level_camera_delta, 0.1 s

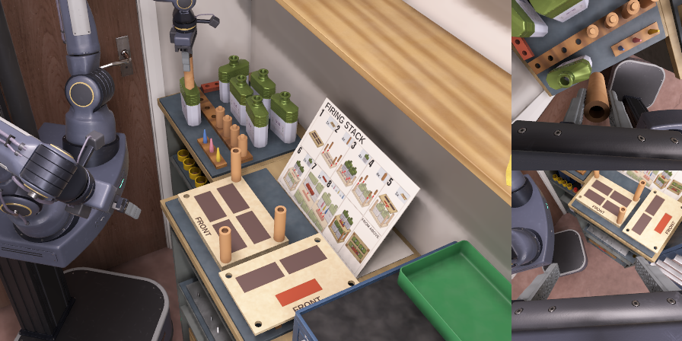R -275 860 848, 21 84 50, 93 0 -38, 110. L -193 1032 1617, 0 100 0, -10 0 -99, 30. Base. Camera 1300, 1 67 74, 100 -1 0

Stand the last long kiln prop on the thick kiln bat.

R500500500500500500500 L501515449500517500495
